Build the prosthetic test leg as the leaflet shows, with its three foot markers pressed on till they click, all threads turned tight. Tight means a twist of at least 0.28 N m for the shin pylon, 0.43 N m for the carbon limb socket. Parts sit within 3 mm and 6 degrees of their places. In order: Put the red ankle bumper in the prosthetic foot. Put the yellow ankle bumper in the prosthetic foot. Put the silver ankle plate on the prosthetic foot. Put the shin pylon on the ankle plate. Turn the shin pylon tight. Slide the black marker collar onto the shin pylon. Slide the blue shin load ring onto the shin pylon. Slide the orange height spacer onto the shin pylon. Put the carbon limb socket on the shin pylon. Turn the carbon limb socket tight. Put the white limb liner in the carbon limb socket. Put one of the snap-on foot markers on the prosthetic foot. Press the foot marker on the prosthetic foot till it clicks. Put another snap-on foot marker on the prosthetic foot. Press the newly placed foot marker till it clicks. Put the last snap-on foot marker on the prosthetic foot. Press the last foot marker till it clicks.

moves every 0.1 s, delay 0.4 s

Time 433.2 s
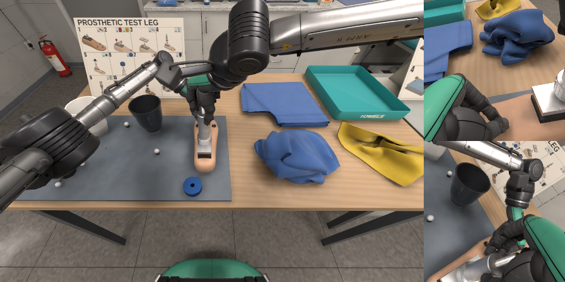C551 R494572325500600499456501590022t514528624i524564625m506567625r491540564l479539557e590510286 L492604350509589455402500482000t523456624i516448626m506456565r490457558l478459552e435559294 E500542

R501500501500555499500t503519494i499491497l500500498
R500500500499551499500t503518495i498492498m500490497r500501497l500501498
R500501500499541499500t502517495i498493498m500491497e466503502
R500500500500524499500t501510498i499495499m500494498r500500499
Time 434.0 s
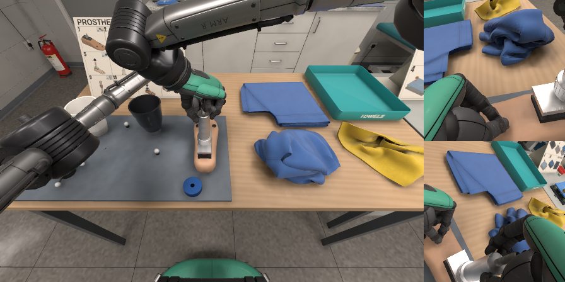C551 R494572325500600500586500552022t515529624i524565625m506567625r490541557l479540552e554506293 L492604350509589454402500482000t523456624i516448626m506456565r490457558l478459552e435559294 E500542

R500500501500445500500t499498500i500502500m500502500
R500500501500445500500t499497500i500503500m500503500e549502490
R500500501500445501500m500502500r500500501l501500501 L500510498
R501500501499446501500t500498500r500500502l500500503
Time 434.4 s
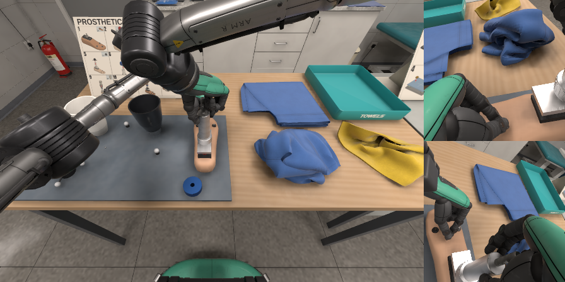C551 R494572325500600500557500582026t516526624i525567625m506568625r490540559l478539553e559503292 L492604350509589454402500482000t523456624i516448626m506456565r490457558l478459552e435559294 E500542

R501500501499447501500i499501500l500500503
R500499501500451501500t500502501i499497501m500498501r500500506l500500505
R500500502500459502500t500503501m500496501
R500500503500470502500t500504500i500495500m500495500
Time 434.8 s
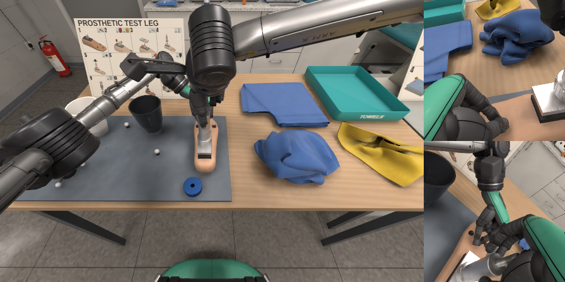C551 R494573325501600500480501598032t515523624i525569625m506571625r490540559l479539554e579505288 L492605351509589455402500482000t523456624i516448626m506456565r490457558l478459552e435559294 E500542

R501500503500484501500t500505500m500495500
Rt500505499i500497499m500498499
R500500502500499501500t500513497i499494498m500495498r500501498l500500498
Rt501521493i499490497m500491496r500500497l501500497
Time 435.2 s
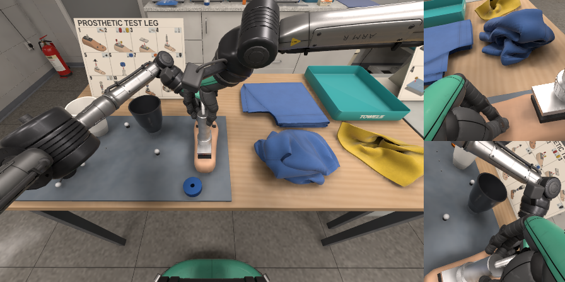C551 R494572325501600500424501565028t515524625i524567626m506568626r491540565l479539559e593513285 L492605350509589455402500482000t523456624i516448626m506456565r490457558l478459552e435559294 E500542

Rt501522493
R500500502500503500500i499490497m500491496r500500497l501501497e499495499
R501500501500513500500t500520494i498491498m500491497r500500497e497489498
R501500500499525500500l500500498
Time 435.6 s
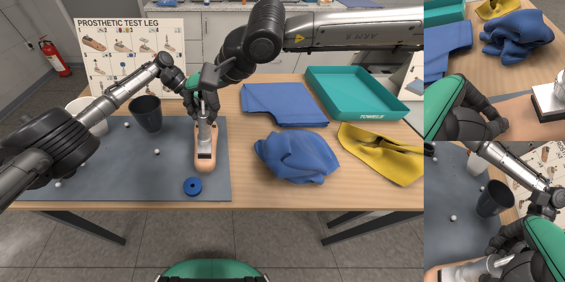C551 R494572325500600500418500558023t516526624i524564625m506566625r491540565l479539558e594516285 L492605351509589455402500482000t523456624i516448626m506456565r490457558l478459552e435559294 E500542

R501501500499538499500t501518495i498492498m499492497r499500497l500500498e486489505
R501501501500548499500t502515496i499493498m499493497l500500498
R501501501500553499500t502512497i499494498m500493498r500501497l500501498
R501501501500555499500t502511497r500501498l500501498e455483512
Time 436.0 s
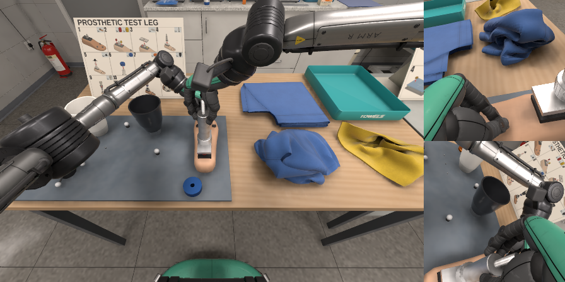C551 R494572325500600500426500568022t515527624i524563625m506566625r491540561l479540555e594513284 L492604350509589454402500482000t523456624i516448626m506456565r490457558l478459552e435559294 E500542

R501501501500555499500
R501501500500555499500t502510497r500501499l500501499
R501501500500555499500
R501501499499553499500t501511497r500502499
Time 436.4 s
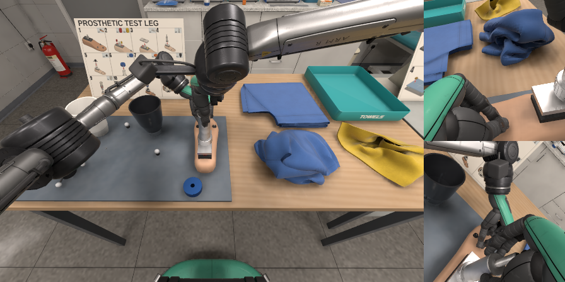C551 R494572325500600499488501599023t515528624i524564625m506567625r490541558l479540552e584508288 L492605350509589454402500482000t523456624i516448626m506456565r490457558l478459552e435559294 E500542

R501501499499544499500t501514497i498493498m499493497
R500501499499531499500t500511498i499494499m499494498e475500500
R500501499499506500500t500503499i500498499m500498499r500499500
R501501499499482500500t500499500i500501500m501501500
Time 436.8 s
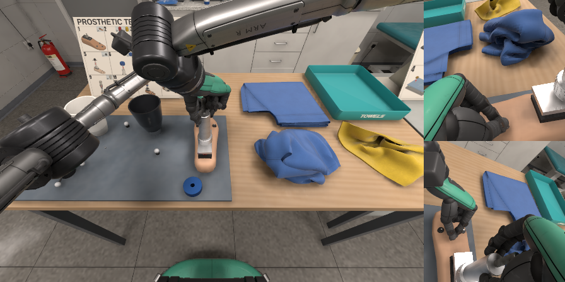C551 R495572325500600501564500577023t516527624i524564625m507566625r490542556l478542551e563505292 L492604350509589454402500482000t523456624i516448626m506456565r490457558l478459552e435559294 E500542

R501501499499462500500t499498500m501501500
R500501500499450501500t498498500i500501500m500502500e539491493
R500500501499445501500t499498500i500501500m500503500
R500500501499444500500t500497500i500502500m500503500
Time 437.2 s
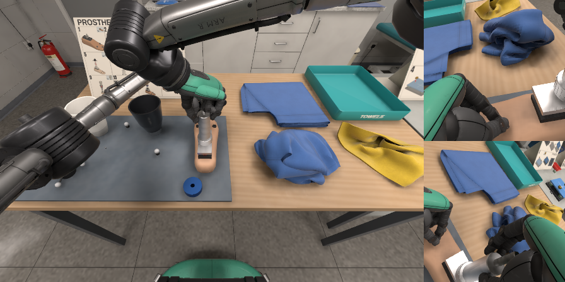C551 R495572325500600500583499555024t517527624i525565625m506567625r490542556l478542551e553505292 L492604350509589454402500482000t523456624i516448626m506456565r490457558l478459552e435559294 E500542

R500500500500444501500t500499500
R500500500500445501500i500502500r500500501l500500501
R500500501499447501500i500502500r500498503l500499504
R500500501499449501500t499502500i499497500m500498500r500499510l501497508e533518490
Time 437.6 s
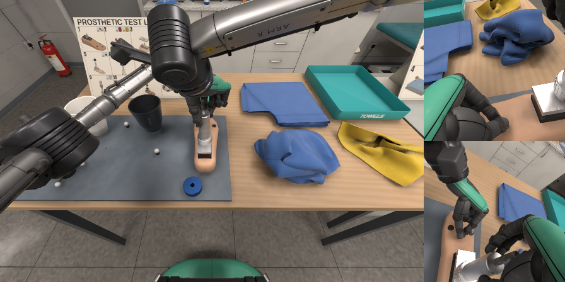C551 R495572325501600500526500596029t516524624i525568626m507569625r490542556l478542551e568503290 L492604350509589454402500482000t523456624i516448626m506456565r490457558l478459552e435559294 E500542

R500500502500456502500t499505500i499494500m500494500l501498507
R500500503500466502500
R500500502500489501500t500501500i500498499m500499499
R501500501500514501500t500507498i500496498m499497498r500500499
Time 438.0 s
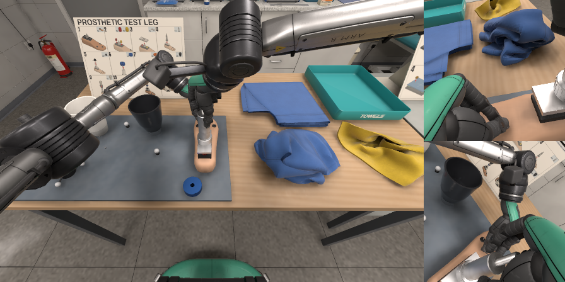C551 R494572324502600499450502587032t516524624i524570626m507571625r491540559l478541554e587508286 L492604350509589454402500482000t523456624i516448626m506456565r490457558l478459552e434559294 E500542

R501501501500533500500t500515496i499493498m499493497r500500497l500500497
R500501501500545500500t501516495i499491498m499491497
R500500502500552500500t502516495m500491497r500500497l501500497
R501500502500555500500t502518495i498490497m500490497r499500497l501501498
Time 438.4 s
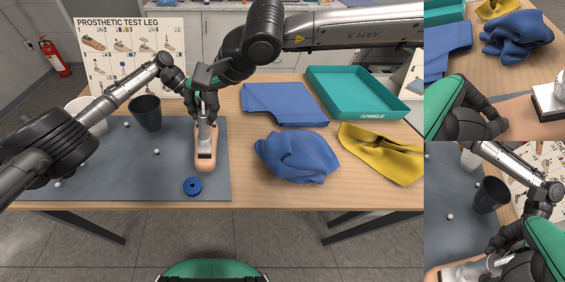C551 R494572324501600500425501566026t516526625i524565625m507568625r490541566l479539559e594514284 L492604350509589454402500482000t523456624i516448626m506456565r490457558l478459552e434559294 E500542

R501500501500555499500t502519494i498489497m500489496l501501498
R500501501500555499500r500500497l500500498
R501501501500555499500t502518495i498490497m499491497l500500498
R501500501500554499500t502516495i498491497r500501497l500500498
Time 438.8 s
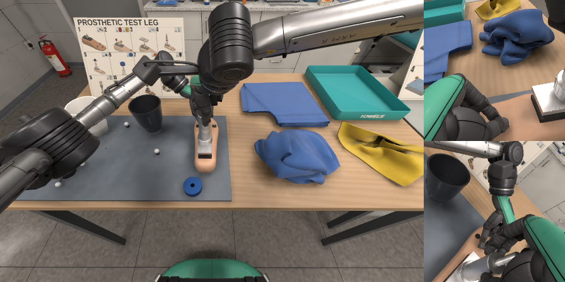C551 R495572325500600499483501599022t515529624i525564625m506567625r491541562l479539556e585507287 L492604350509589454402500482000t523456624i516448626m506456565r490457558l478459552e435559294 E500542

R501500500500547499500t502515495i498492497m500492497l500501498
R501501500500536499500t501513497i498493498m500493498e472502501
R501500500500513500500t500506499i499496499m500497499
R501500500499488500500t499500500i500499500m499500500r500499501l500499501
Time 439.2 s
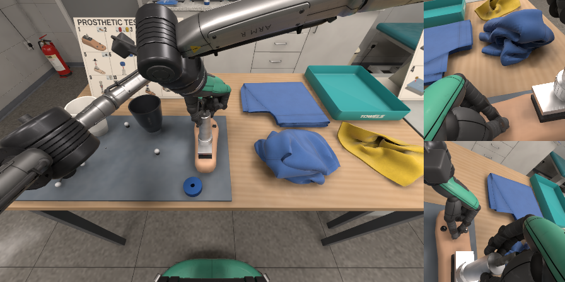C551 R495572325500600500560500580022t515529624i524564625m506567625r490540559l479540553e564505292 L493604350509589454402500482000t523456624i516448626m506456565r490457558l478459552e435559294 E500542

R501500500499467500500t499499500i500501500m500501500
R501501500500453500500t499498500i500501500m500502500e536491494
R501501501500446501500t499498500i500501500m500503500
R500500501499444501500t499497500i500502500m500503500
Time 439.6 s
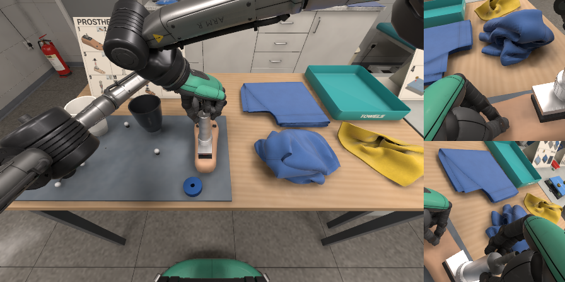C551 R495572325500600500585500553023t516528624i524565625m506567625r490541558l478541552e553505292 L493604350509588454402500482000t523456624i516448626m506456565r490457558l478459552e435559294 E500542

R500500501499444501500m500501500e553506489
R500500500500444501500i500503500r500500502l501500502
R500500500501445501500t500499500l501500504
R500500501500447501500i499501500
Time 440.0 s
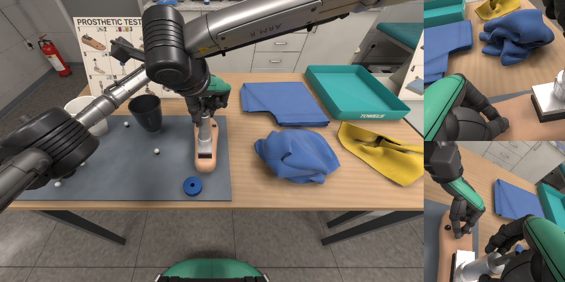C551 R495572325500600499533500594028t516525624i525568626m506570625r490540559l478540553e566503291 L492604350509589454402500482000t523456624i516448626m506456565r490457558l478459552e435559294 E500542

R501499502500453501500t500505500i499494500m501495500r500500506l500500505
R501499502500462502500t500505500e517515495
R500499502501481502500m500495500
R500500502501506501500t500504499i500497499m500497499
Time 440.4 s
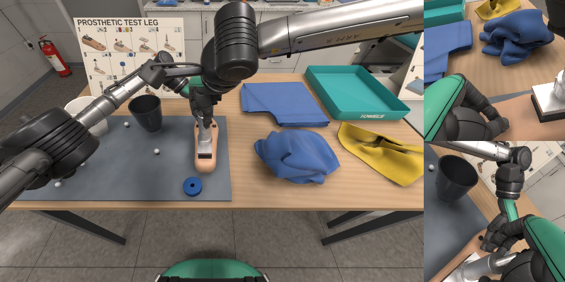C551 R494573324501600499455501589032t515524624i524571626m506570625r490540561l479540556e586508286 L492604350509589454402500482000t523456624i516448626m506456565r490457558l478459552e434559294 E500542

R500501501500528500500t500514496i499494498m499494497r500500498l500500498
R500500501500543500500t502522493i499490496m499490495r500500497e480488507
R500500501500550500500t502519494i499491497r500500497l501500497
R500500502500553500500t502519494i498490497m500489496r500500497
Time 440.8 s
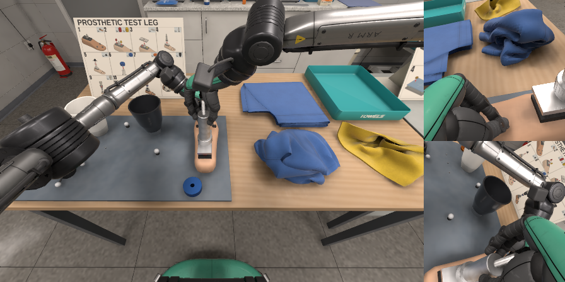C551 R495572325501600500423501564025t516526625i524565626m506567626r490540566l479539560e594513284 L492604350509589454402500482000t523456624i516448626m506456565r490457558l478459552e434559294 E500542

R500500502501555500500t502520494i498489497m500488496r500500497l501501498e453485512
R500500501501555499500r500500497l500500498
R501500501500555499500
R501500501500555499500t502518494i498490497m500489496r500500497l500500498
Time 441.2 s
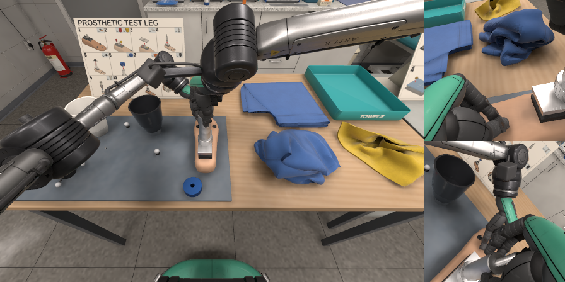C551 R495573324500600499477501597022t515529624i524565625m506567625r490540563l479540557e586509287 L492604350509589454402500482000t523456624i516448626m506456565r490457558l478459552e435559294 E500542

R501500500500550499500t502517495i498491497m500490496l500501498e459504505
R500500500500540499500t502516496i498492498m500491497r500501498l500501498
R500500500500521500500t501509498i499495499m499495498e482498499
R501500500499495500500t500501500i500499500m500499500r500500501l500499501
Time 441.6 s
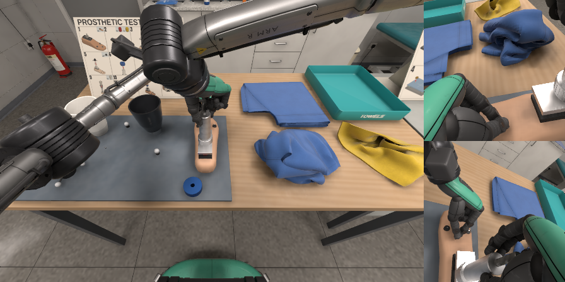C551 R495573325500600500555500583022t515528624i524564625m506567625r490540560l479540555e566505291 L493604350509589454402500482000t523456624i516448626m506456565r490457558l478459552e435559294 E500542

R501500500499473500500t499499500i500500499m500501500
R501500500499456500500t499498500i500501500m500501500
R500500501500447501500t498498500i500501500m500502500
R500500501500445501500t499498500i500502500m500503500e548497491
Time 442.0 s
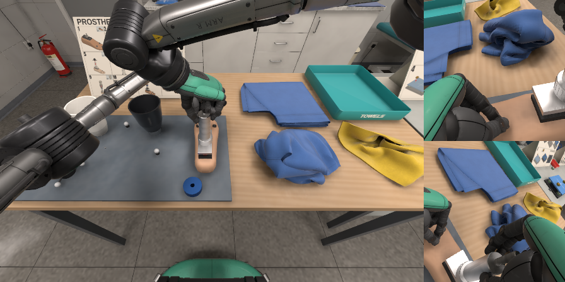C551 R495572325500600500586500551023t516528624i524566626m506567626r491541558l479541553e553506292 L493604350509588454402500482000t523456624i516448626m506456565r490457558l478459552e435559293 E500542

R500501501500445501500t499497500
R500500501500444501500t500498500i500503500r500500502l501500502
R501501501500445501500r500500504l501500503
R501500501500447501500t500499500l500500504
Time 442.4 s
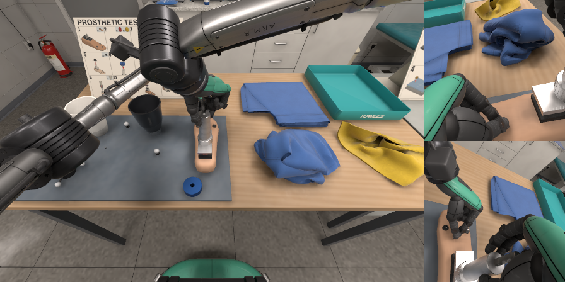C551 R495572325500600500538500592028t515526624i524568626m506569626r491540559l478540554e565503291 L492604350509589454402500482000t523456624i516448626m506456565r490457558l478459552e434559294 E500542

R500500501500452501500t500504500i499495500m500495499r499500505l500499504
R500500502500460501500t500505500i499494500m500494500
R500500503500470502500i500494500m500494500l500500501
R500500502500484502500i500498499m500499499
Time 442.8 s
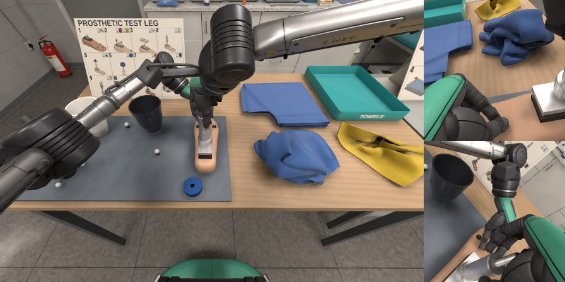C551 R495573325501600499460501592032t515524624i524571626m506571626r491540562l479540556e585507287 L492605350509589454402500482000t523456624i516448626m506456565r490457558l478459552e435559294 E500542

Rt500515496i499494498m500495497r500500498l500501498
Rt501525491i498490496m499490495r500500497l501500497
R500500502t501524492l501501497
R500500502500504500500i499490497r500500497e498494499
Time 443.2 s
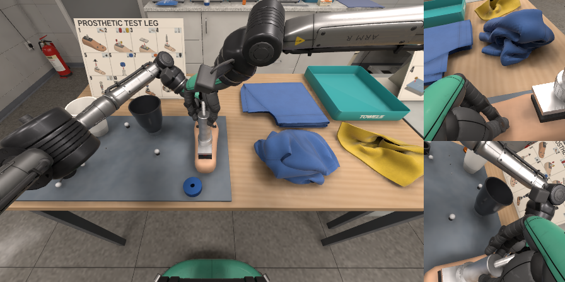C551 R495573325500600500419500559025t516526625i524565626m506566626r490540566l479539560e594515285 L492605350509589454402500482000t523456624i516448626m506456565r490457558l478459552e435559294 E500542

R501500502500514500500m500490497r500500497l501500498
R501500501500526500500t500521493l500500498
R501500501499539499500t500519494i498491498m500490497r500500497l500500498e482488506
R501501501499549499500t501518495m500490497l500500498
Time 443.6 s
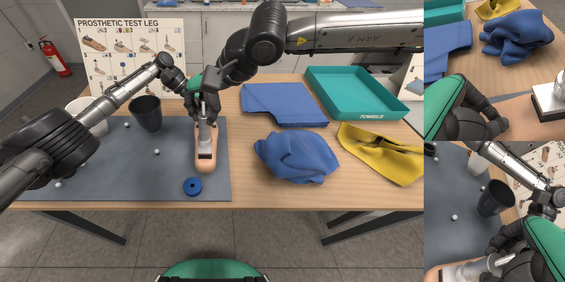C551 R495573325500600500419500558022t516528624i523564625m506566624r490540563l479540556e595516285 L492605350509589454402500482000t523456624i516448626m506456565r490457558l478459552e435559294 E500542

R501501501500554500500t501517495i498492498m500491497r500501497l500501498
R501501501501555499500t501515496i499492498l500501498
R501501501500555499500t501514496i499493498m500492497l500501498e449488512 L499511499
R501501501499555499500t500513496r500501499
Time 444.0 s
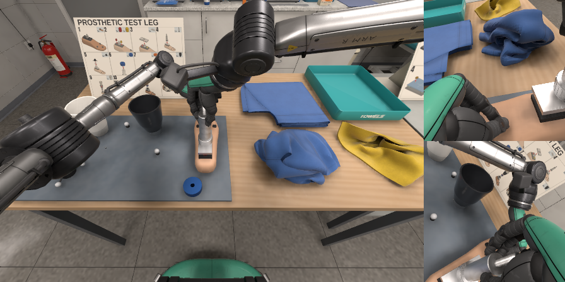C551 R495573324500600499452501588022t515529624i524564625m506567625r490540559l479540554e591511285 L493604350509589454402500482000t523455624i516448626m506456565r490457558l478459552e435559294 E500542

R501501500499555499500t500512497m499493498l500501499 L499510499
R501501500499553499500t500511497i499494499r500502499
R501501499499544499500t501511497
R501501499499531499500t502508498i499496499m500494498e475500500
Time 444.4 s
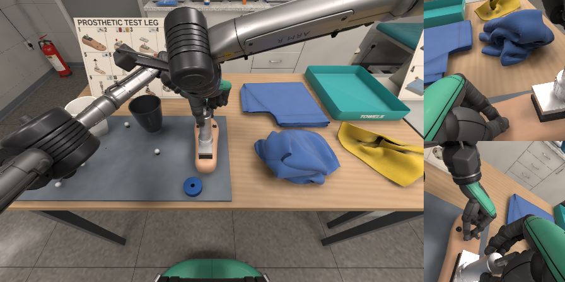C551 R495573325499600500531500595023t515528624i524564625m507567625r490541557l478541551e573505290 L493604350509588454402501482000t523455624i516448626m506456565r490457558l478459552e435559294 E500542

R502503499501514501500t502502499i499499499m500499499r500499500
R501504499502501502500t502499500i499500499m500501500
R501503499502496502500t502499500i499501500m500502500
R501503500502495502500t501498500i500501500m500503500
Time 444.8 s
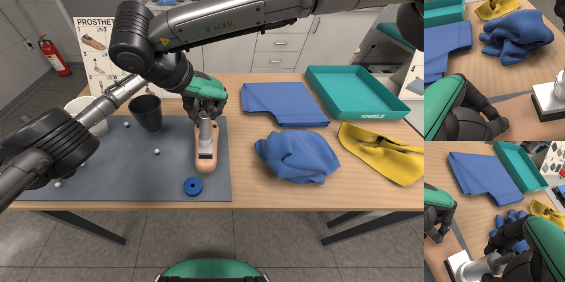C551 R495573325500600500585500553023t513528624i525565626m506567626r490543556l478542551e555507293 L493604350509588454402501482000t523456624i516448626m506456565r490457558l478459552e435559293 E500542

R501502501503495502500t500498500i500501500m500503500
R501501501503495502500t500495500i500505499m500505500r500499502l500499501
R500500500502495502500m500502500l501498505
R500500500502495502500t501497500i499504500r500499506l500499503
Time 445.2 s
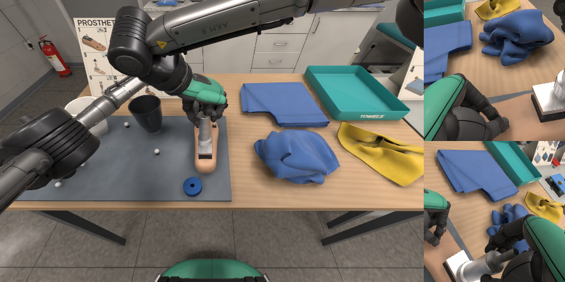C551 R495573324498600504587500550027t514526624i525567626m506569625r490542556l478542551e553505293 L492605350509589454402500482000t523456624i516448626m506456565r490457558l478459552e435559294 E500542

R501500501503496502500i499501501r500499504l501499505
R501500501503496503500l501499504
R500501501502495503500r500500502
R501501502502495502500r500500502l500499502
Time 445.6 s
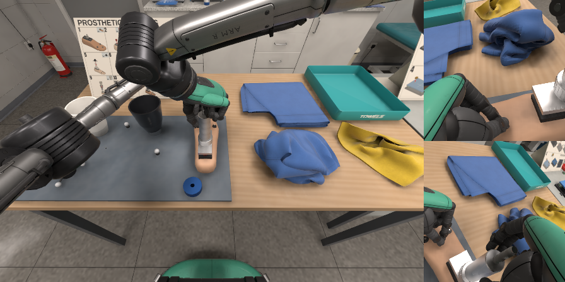C551 R495574324495600508583500556036t514522624i525572625m506573625r490541558l478540554e557504292 L493604350509589454402500482000t523456624i516448626m506456565r490457558l478459552e435559294 E500542

R501501501503496502500r500500502l500500502
R501500501504495503500r500500502
R501500500505491504500
R502501500506488506500r500500502
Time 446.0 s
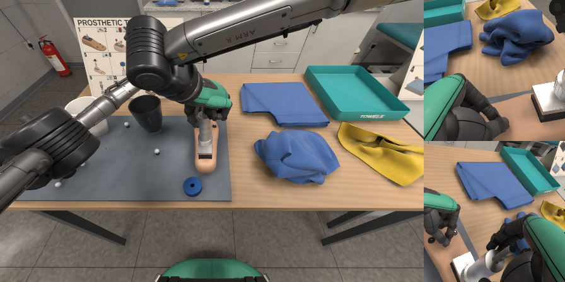C551 R495574324490599511579501562036t515521624i524572626m506572625r490540563l479539558e560504292 L493604350509589454402500482000t523456624i516448626m506456565r490457558l478459552e435559294 E500542

R502501501507487508500
R503501501507486508500e526499493
R502501501506486508500
R502501501505487509500
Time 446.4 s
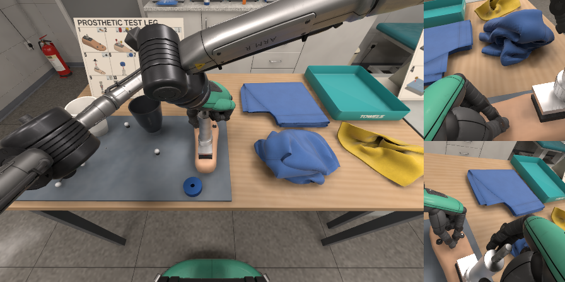C551 R495574324484597517571500570036t515521624i524572626m506572625r490540565l479539560e564503291 L493604350509589454402501482000t523456624i516448626m506456565r490457558l478459552e435559294 E500542

R503501501505487509500
R503502501505486509500
R502502501505486510500
R502502502504486510500
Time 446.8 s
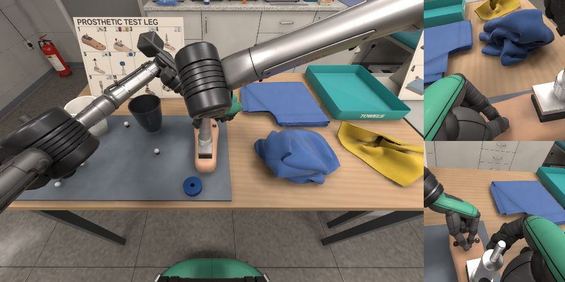C551 R495573324468593521556500583036t515521624i524572626m506572625r490540566l479539560e575502288 L493604350509589454402500482000t523456624i516448626m506456565r490457558l478459552e434559294 E500542

R502501502503487510500
R502501502503487510500
R502501503503486511500
R503502503502487511500e524516485
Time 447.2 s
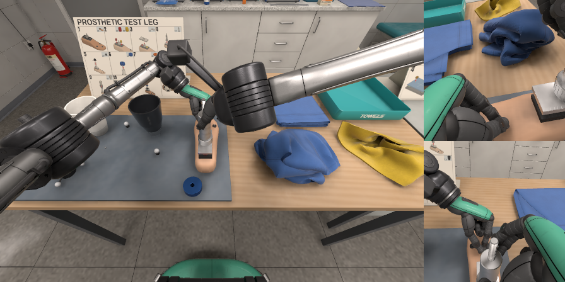C551 R496574324452585519537500593036t515521624i524572626m506572625r490540566l479539560e588507285 L493604350509589454402500482000t523456624i516448626m506456565r490457558l478459552e434559294 E500542

R503502502501489509500
R502501502501492506500
R501501502500496504500
R500500502
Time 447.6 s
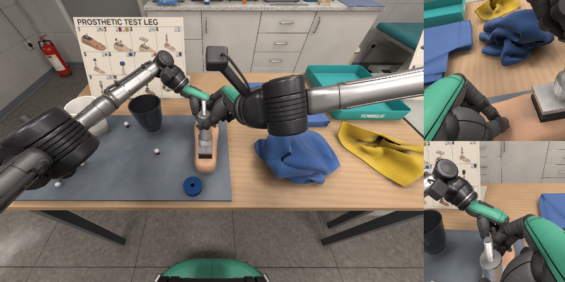C551 R496574324436576512518500598036t515521624i524572626m506572625r490540566l479539560e601514279 L493604350509589454402500482000t523456624i516448626m506456565r490457558l478459552e434559294 E500542

hold
hold
hold
hold
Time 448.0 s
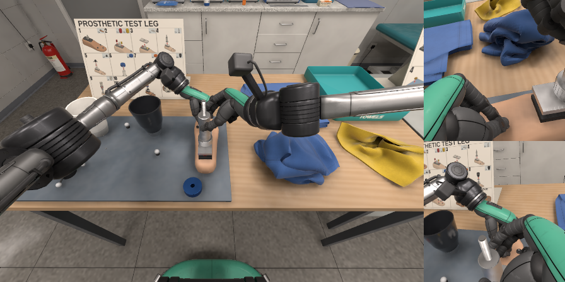C551 R496574324429571506508500600036t515521624i524572626m506572625r490540566l479539560e607519275 L493605350509589454402500482000t523456624i516448626m506456565r490457558l478459552e435559294 E500542

R499501502
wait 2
Ri500498500
Rt500504501i500494500m500495500
R501501501500501499500i500494500
R501501500500507499500t500504500i500493499m500495500
R500501499500513500500t500505500i500498500m500499500
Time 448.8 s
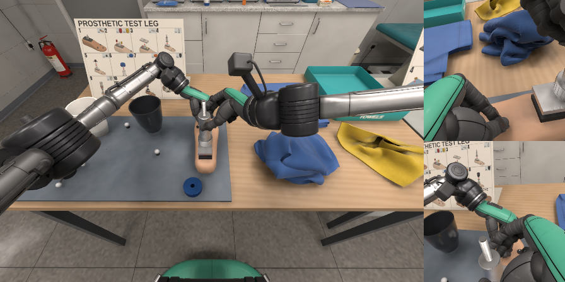C551 R496574325429570506508500600036t515521624i524572626m506572625r490540566l479539560e607519276 L493605350509589454402500482000t523456624i516448626m506456565r490457558l478459552e435559294 E500542

R499501499499517500500t500505500
R499501498499518500500t500500499i500497499m500498499
R499501499500518500500t502513496i499490497m500491497r500501498l500500499e478496517
R499501499500517500500t503526491i497483495m499485494r500500497l500500497
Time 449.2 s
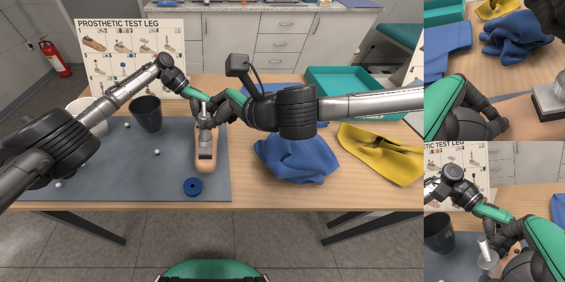C551 R496574325430571511515500599027t515525625i524567626m506568626r490540566l479539560e606519276 L493605350509589454402500482000t523456624i516448626m506456565r490457558l478459552e435559294 E500542

R499500499500517500500t505535486i496480493m499482492l501500497
R499500499500518500500t506533486m499482492r500500497
R500501499500518499500t507533486i497479492m499481492r500500497l501501498
R500501499500518499500l500500498
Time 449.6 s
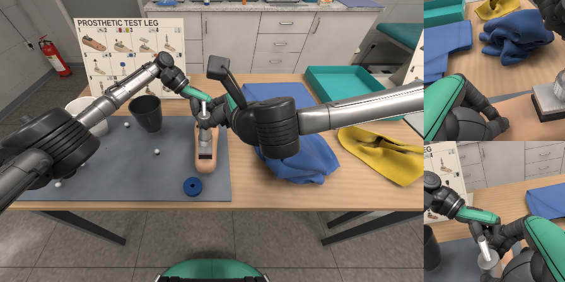C551 R496574324435571528540500592024t514528624i525566626m507567625r490540565l479539559e599518282 L493604350509589454402500482000t523456624i516448626m506456565r490457558l478459552e435559294 E500542

R500501499500518500500r500500497l500500498
R499501499500518500500t508532486l500500498
R500501499500519500500m499480491r500500497l500501498
R500501499500519500500e466495508
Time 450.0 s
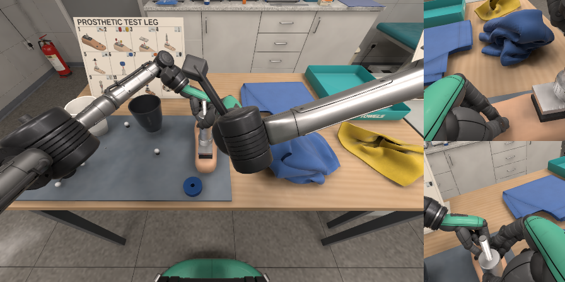C551 R496574324445571543562500579022t512530623i524566626m506568625r491540561l479540556e588517289 L493604350509589454402501482000t523455624i516448626m506456565r490457558l478459552e435559294 E500542

R499501500500519499500t510531487r499501498l500501498e467489506
R499501500500518499500e469489504
R501501500500514499500e475491501
R501501500500510499500t512530488m499478490r500502499l500501499
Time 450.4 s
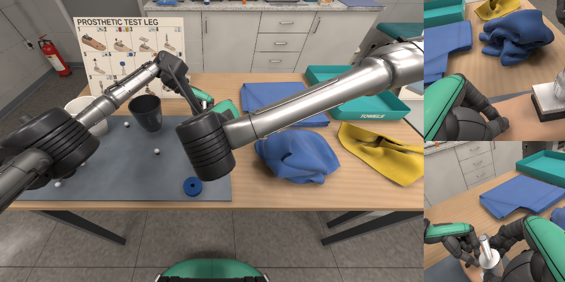C551 R495574324457571556580501560022t511530623i525566626m506568626r491540558l479540553e576519294 L493604350509588454402501482000t523455624i516448626m506456565r490457558l478459552e435559294 E500542

R501501500500508500500e489497501
R501501500500507500500
R501501500500508499500t514530487i496478491r500501499e488496500
R501500501500498500500e503499499
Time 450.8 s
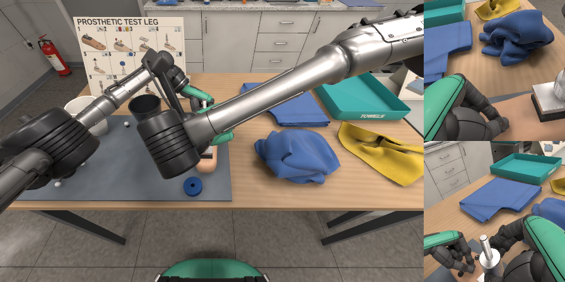C551 R495574324470571564591500542022t510531623i525566626m507569626r490541557l478541552e564515295 L493605350509588454402501482000t523455624i516448626m506456565r490457558l478459552e435559294 E500542

hold
L499510499
Rt514530487m498477488
hold
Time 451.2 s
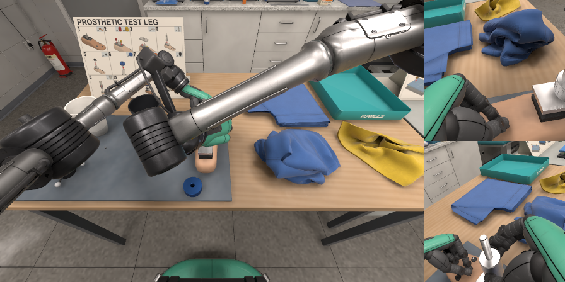C551 R495574324475571566593500536021t510531622i526566626m508569627r490543556l478542551e560514295 L493605350509588454402501482000t523455624i516448626m506456565r490457558l478459552e435559294 E500542

R501500501500500500500t508516495i497488496m498488495
R501500501500498500500t499500500i499500500m499500500
R501500501500497500500t500499500i500501500m500501500
R501500501500497500500t500499500i500502500m500501500
